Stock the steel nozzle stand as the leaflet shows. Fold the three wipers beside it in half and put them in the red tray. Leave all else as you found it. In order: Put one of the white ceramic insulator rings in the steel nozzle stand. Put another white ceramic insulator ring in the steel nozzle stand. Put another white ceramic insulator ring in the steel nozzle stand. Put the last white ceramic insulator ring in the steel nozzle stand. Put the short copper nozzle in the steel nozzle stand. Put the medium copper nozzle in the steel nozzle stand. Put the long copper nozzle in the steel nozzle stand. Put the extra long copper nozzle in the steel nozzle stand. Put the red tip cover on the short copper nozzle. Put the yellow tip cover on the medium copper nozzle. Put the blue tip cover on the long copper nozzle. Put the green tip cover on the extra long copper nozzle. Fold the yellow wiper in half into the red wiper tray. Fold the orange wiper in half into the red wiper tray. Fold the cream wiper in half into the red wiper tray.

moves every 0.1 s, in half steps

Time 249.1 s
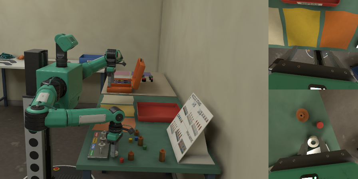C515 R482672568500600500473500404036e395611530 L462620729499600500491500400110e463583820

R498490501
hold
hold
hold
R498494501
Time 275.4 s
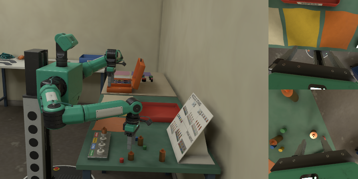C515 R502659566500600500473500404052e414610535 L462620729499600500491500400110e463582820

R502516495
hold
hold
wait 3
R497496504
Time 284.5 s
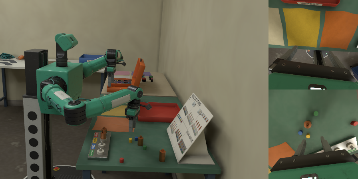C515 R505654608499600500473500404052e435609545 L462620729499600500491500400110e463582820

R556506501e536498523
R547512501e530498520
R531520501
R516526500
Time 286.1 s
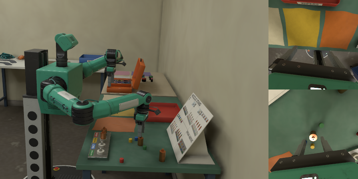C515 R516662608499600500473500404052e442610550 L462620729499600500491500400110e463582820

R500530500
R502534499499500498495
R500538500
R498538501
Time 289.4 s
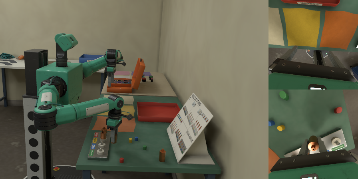C515 R478662589501600500473500404032e404611532 L462620729499600500491500400110e463582820

R452482497
R453488499501500502500
R456494499
R459496500
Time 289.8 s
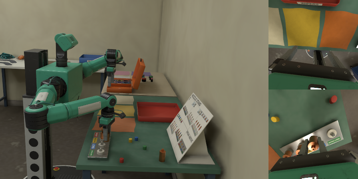C515 R468661588500600500473500404032e396610530 L462620729499600500491500400110e463582820

R464496502
R470496500
R482498501
hold
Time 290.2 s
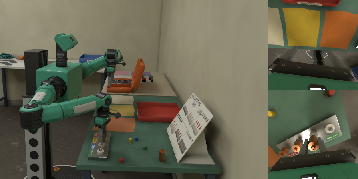C515 R463661588500600500473500404032e390610529 L462620729499600500491500400110e463582820

hold
hold
R498500501
R498506501
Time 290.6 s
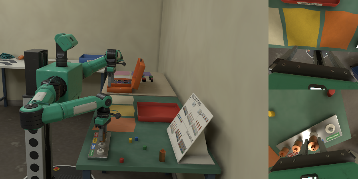C515 R464661588500600500473500404032e390610529 L462620729499600500491500400110e463582820

R498512501
R499514503
R499514503
R498512501
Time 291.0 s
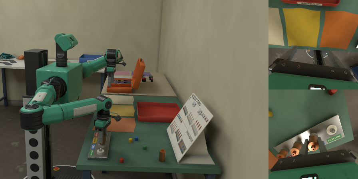C515 R464665588500600500473500404032e390610529 L462620729499600500491500400110e463582820

R498510501
R498508501
hold
R498504501
hold
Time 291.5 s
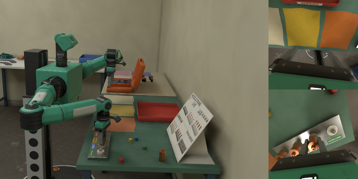C515 R464666588500600500473500404032e390611529 L462620729499600500491500400110e463582820

hold
R498502501500500500514
R498500501
hold
R497496502
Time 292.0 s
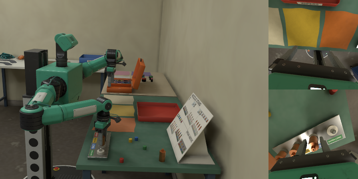C515 R464667588500600500473500404046e390611529 L462621729499600500491500400110e463583820

hold
hold
hold
hold
R499484503
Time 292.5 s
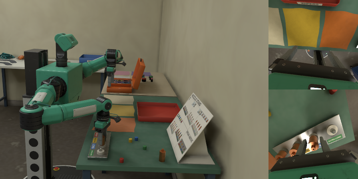C515 R464666588500600500473500404046e390611529 L462620729499600500491500400110e463582820

R501468502
R500460500
R500456500e506488499
R509454500e516488500
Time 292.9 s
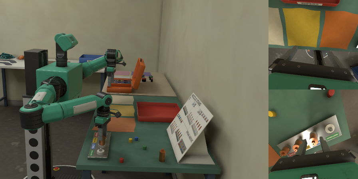C515 R464658588500600500473500404046e391609529 L462620729499600500491500400110e463582820

R520456495e524492502
R536470491e534496504
R549484486e542498506
R559494483e548500508
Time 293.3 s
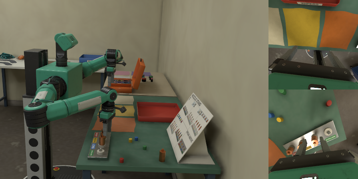C515 R472652586500600500473500404046e397608530 L462620729499600500491500400110e463582820

R564496483500500500503e549502509
R565498482e552500510
R567498481e552500512
R568498483e552500515
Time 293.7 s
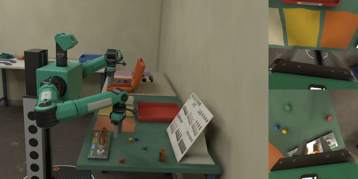C515 R486652582499600500473500404049e407608532 L462620729499600500491500400110e463582820

R570498482e554500515
R573498480e555500517
R573498480e555500520
R572498481e556500522
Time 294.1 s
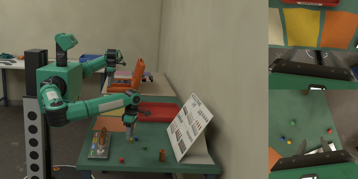C515 R502652578499600501473500404049e418608536 L462620729499600500491500400110e463582820

R570498482e552500524
R571496479498500497500e552498528
R569496480e552498528
R565496482e553500530
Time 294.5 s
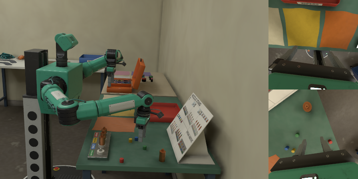C515 R518652573500600500473500404049e429608542 L462621729499600500491500400110e463582820

R564498483499500498503e553498532
R562500484e551498533
R559498483e550496536
R554498486
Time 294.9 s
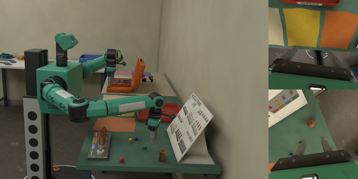C515 R532652569500600500473500404052e440607549 L462621729499600500491500400110e463582820

R549498486
R544502489
R538510490
R526520493
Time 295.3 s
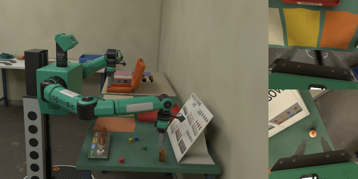C515 R542654567500600500473500404052e448607556 L462620729499600500491500400110e463582820

R514524497
R504516500
hold
R498498501
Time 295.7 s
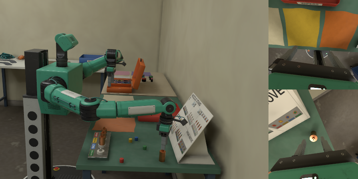C515 R544657566500600500473500404052e450608557 L462620729499600500491500400110e463582820

hold
hold
R497506502
R497516502
R496526500
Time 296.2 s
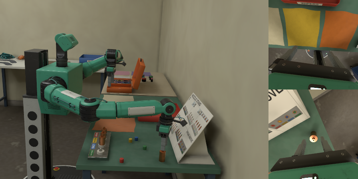C515 R544659566500600500473500404052e450609557 L462620729499600500491500400110e463582820

R496530500500500500495
R494532501
R495534503500500500493
R497532502
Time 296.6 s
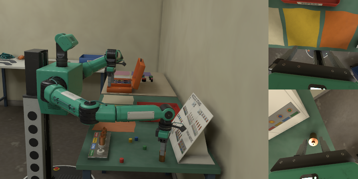C515 R543667566500600500473500404044e449612556 L462620729499600500491500400110e463582820

R497532502
R498528501
R498520501
hold
